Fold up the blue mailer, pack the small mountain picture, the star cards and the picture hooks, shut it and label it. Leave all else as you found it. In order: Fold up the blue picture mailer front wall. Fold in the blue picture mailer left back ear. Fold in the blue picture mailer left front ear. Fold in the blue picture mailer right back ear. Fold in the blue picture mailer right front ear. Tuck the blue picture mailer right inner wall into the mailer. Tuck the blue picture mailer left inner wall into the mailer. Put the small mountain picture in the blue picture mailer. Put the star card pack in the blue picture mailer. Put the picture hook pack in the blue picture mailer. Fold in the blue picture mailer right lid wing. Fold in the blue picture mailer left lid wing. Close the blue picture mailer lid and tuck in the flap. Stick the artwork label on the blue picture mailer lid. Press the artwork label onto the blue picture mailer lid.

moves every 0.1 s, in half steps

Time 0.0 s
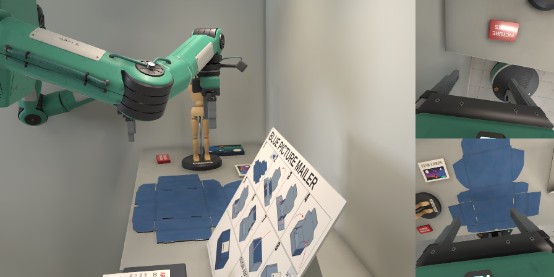C515 R496574563499600500512500401110e465536476 L425605657501600500511500401110e336578662

R499498498 L499498498
R499492498 L499492498
R496478497e501482502 L497478499e503482501
R496462497e501464502 L497462499e503464501
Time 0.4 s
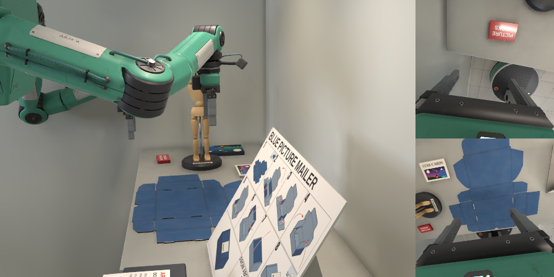C515 R496572563499600500512500401110e465535476 L426603657500600500511500401110e336577663

R498450496e501454502 L496450497e504456500
R498448496e502454504 L498448496e505458502
R499452498e502456504 L499452498e505458502
R497462499e499460503 L499462498e503458501
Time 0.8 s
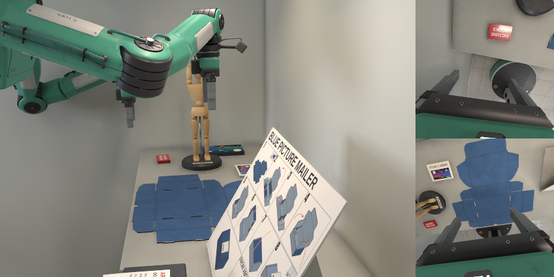C515 R496561562499600500512500401110e465525476 L426592657501600500511500401110e337567663

R497476499e498470501 L499476498e499466498
hold
hold
hold
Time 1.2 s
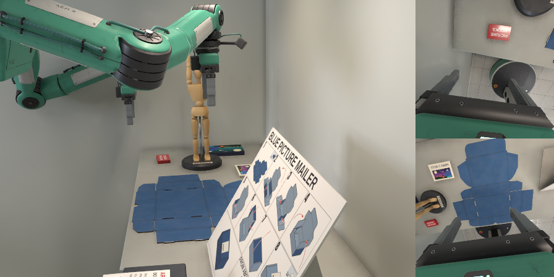C515 R496559562499600500512500401110e465521476 L426590657501600500511500401110e336563663

hold
hold
B497498500
B490490500
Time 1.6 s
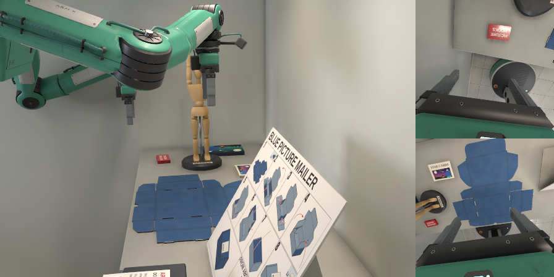C515 R495559562499600500512500401110e464521475 L425590657500600500511500401110e336563662

B480480499
B470471498
B462464498
B458459498
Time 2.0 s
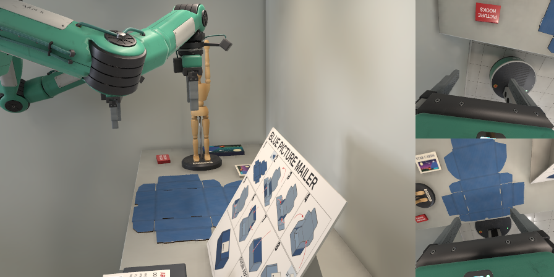C515 R483559546499600500511500401110e454521462 L413590641501600500511500401110e326563650

L497498499 B457458498
B459461498
B464466498
B472473499
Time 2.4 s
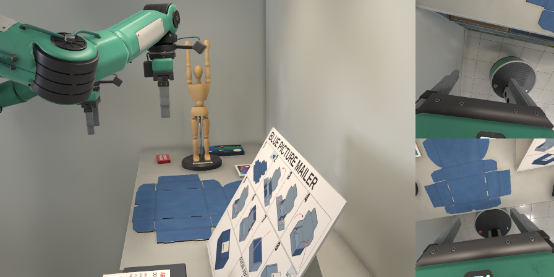C515 R468559527499600500511500401110e438521443 L399590622501600500510500400110e311563631

B482482499
B492492500
hold
hold
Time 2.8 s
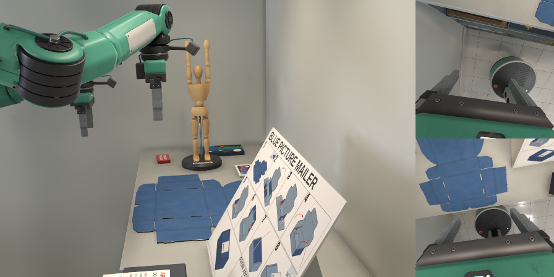C515 R466559524499600500511500401110e433521438 L397590619500600500510500400110e307563626

hold
R493496494
hold
hold
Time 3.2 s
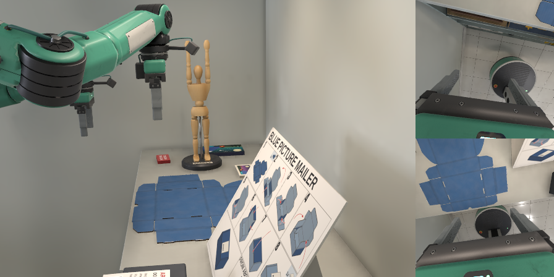C515 R465559524499600500511500401110e433521438 L396590619501600500510500400110e307563626

hold
hold
hold
L542500482506516495500e539476541
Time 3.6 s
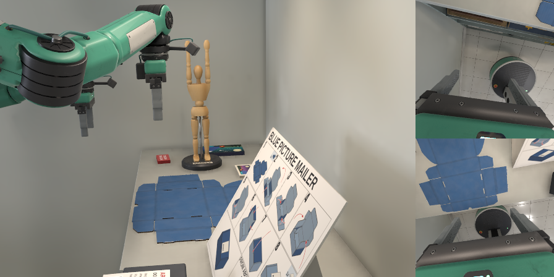C515 R465559524499600500511500401110e433521438 L397590619501600500509500400110e307563626

L584502467511530490500e580456570
L603506464513536490500e599470550
L604506462513536490500
L605504459513538490500
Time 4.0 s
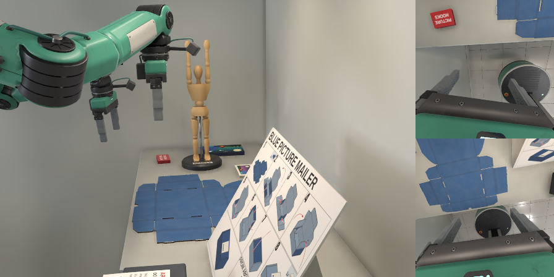C515 R466559524499600500511500401110e433521438 L419592612509599509483510402110e325558635

L605502459512538488500
L603502460512538488500
L605504459512538488500
L605504459512538488500
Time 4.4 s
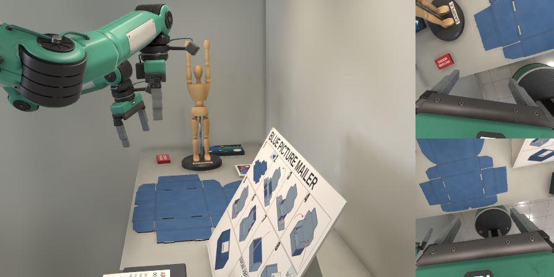C515 R465559524499600500511500401110e433521438 L441593604520597514458521412110e344559632

L605504459512538488500
L606502458513538490500
L606502458515536489500e580502458
L604502457514536487500e572504450
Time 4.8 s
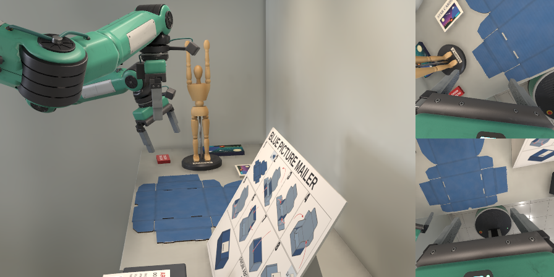C515 R465559524499600500511500401110e433521438 L464595596531594516438533429110e361559625

L603502456512538488500e571498453
L606502456512538488500
L606502458514538487500
L606502456514538487500
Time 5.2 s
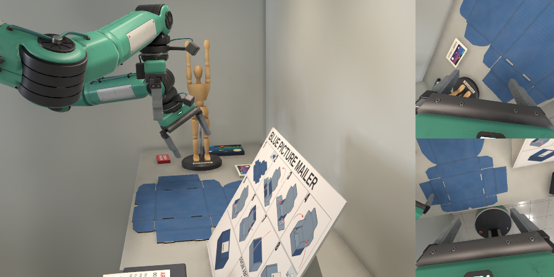C515 R465559524499600500511500401110e433521438 L487596587543589515425544451110e376557616

L603502456513538490500
L603502456513538490500
L605500455512538488500
L603500456512538488500
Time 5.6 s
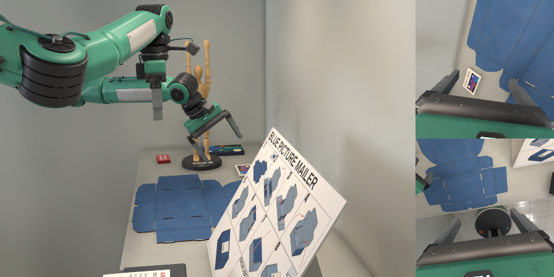C515 R465559524499600500511500401110e433521438 L509597579552585510418553478110e391551607

L596500459512534488500
L560498472507522492500
hold
L499496498
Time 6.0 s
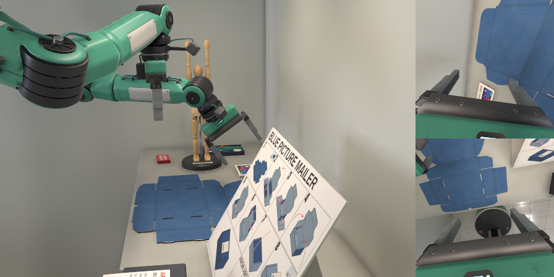C515 R465559524499600500511500401110e433521438 L520597574557582506418557491110e399546599

hold
hold
R497502499
R492506506505502502500
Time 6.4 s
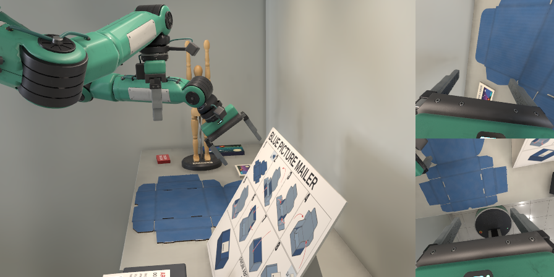C515 R465560524499600501511501401110e433521438 L520597574557582506419557491110e399547599

R485512514511506504500e496508497
R477518522514510507500e495510494
R470524530520512510500e494516492
R463528538525516515500e491522491
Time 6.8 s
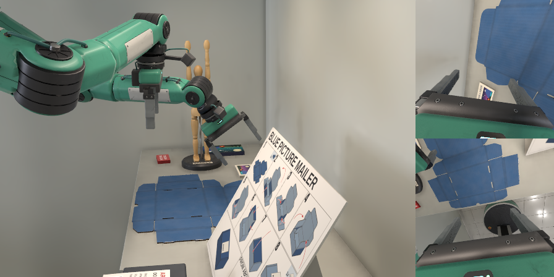C515 R460564530493599513502514401110e432524436 L520597574557582506419557491110e399547599

R456530543528520518500e488524488
R448530549533524522500e484528485
R440528555535528528500e482532482
R435522560538534533500e480536481
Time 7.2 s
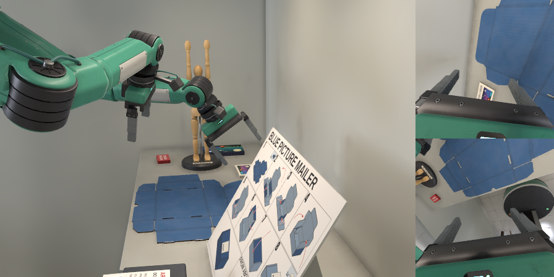C515 R449571542481590538479535409110e429530433 L520597574557582506419557491110e399547599

R433516560539538539500e477538480
R431508559539542546500e474540477
R430500558539548554500e470542474
R436490552538552562500e467542473
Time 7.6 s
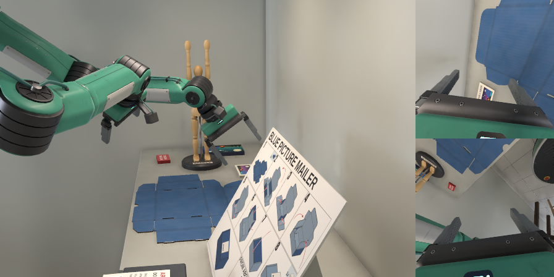C515 R435572554470566569437541434110e424538428 L520597574557582506419557491110e399547599

R445484546536554567500e465544472
R455480537535556574500e462544472
R468480526533556579500e459542471
R482482518531558583500e458542471
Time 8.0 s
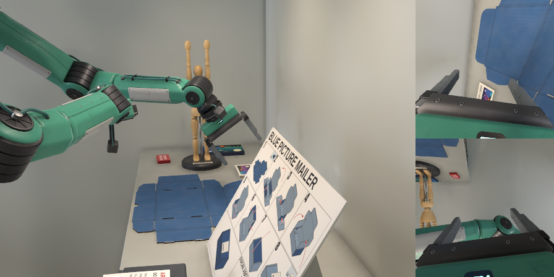C515 R427568562478531593403506475110e416547421 L520597574557582506419557491110e399547599

R494490505528560586500e455542470
R506500493526560587500e453540471
R515512480524558588500e451538472
R520526468522558587500
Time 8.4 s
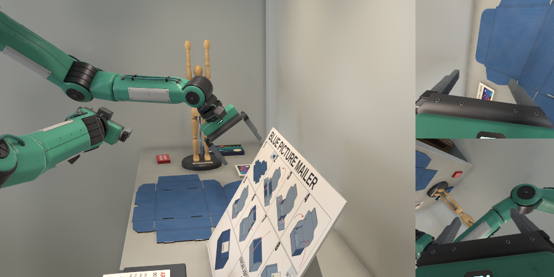C515 R429570559509508599418444512110e407554414 L520597574557582506419557491110e399547599

R521542457519558586500e448536474
R517554448517558583500e450530475
R514566440515558579500e453526476
R504574434513556574500e456522477
